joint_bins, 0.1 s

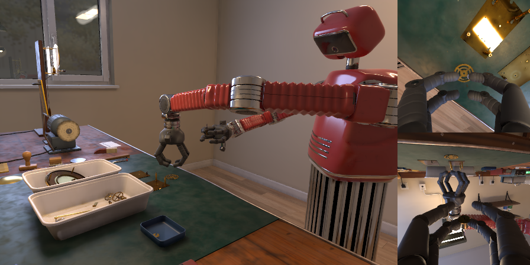R joints 48 61 -66 116 11 9 -37, 523 -94 141, 50 86 0, -86 50 0, 31, tips 18 -23 147, 18 23 146, -18 14 144, -18 -12 144. L joints 96 2 -107 47 -76 80 43, 644 30 46, -1 0 -100, 100 -1 -1, 15, tips 18 15 131, 18 -16 131, -18 -15 131, -18 15 131. Torso joints 451. Camera 440 992 375, 11 -97 -20, -99 -11 2

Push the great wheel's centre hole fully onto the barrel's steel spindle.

128 128 128 128 128 128 128 61 128 128 128 128 128 128 128 128 128 128 128 128 128 127 128 127 128 128 128 30 128 128 128 128 128 128 128 128 128 128 128 128 128
